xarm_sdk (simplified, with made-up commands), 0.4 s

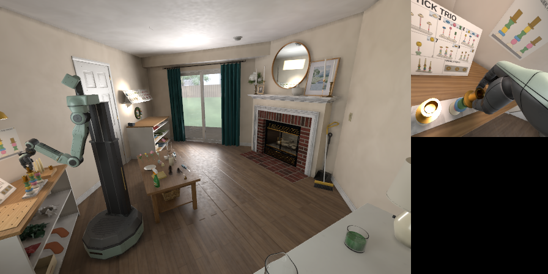R 232 -509 218, -1 0 -100, -9 -100 0, 13, tips 16 34 150, 24 77 150, 8 54 84, -14 50 74. Base. Camera 1353 1292 853, -94 -16 -29, -15 99 -4
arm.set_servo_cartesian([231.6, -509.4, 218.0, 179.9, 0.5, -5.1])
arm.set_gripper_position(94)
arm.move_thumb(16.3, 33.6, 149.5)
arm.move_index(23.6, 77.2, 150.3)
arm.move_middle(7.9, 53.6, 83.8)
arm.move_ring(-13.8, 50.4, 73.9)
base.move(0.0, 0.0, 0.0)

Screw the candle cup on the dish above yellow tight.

arm.set_servo_cartesian([232.2, -509.0, 218.3, 180.0, 0.6, -5.1])
arm.set_gripper_position(146)
arm.move_thumb(18.4, 28.8, 149.0)
arm.move_index(21.5, 82.9, 150.1)
arm.move_middle(7.9, 53.5, 83.4)
arm.move_ring(-13.8, 50.3, 73.6)
base.move(0.0, 0.1, 0.0)
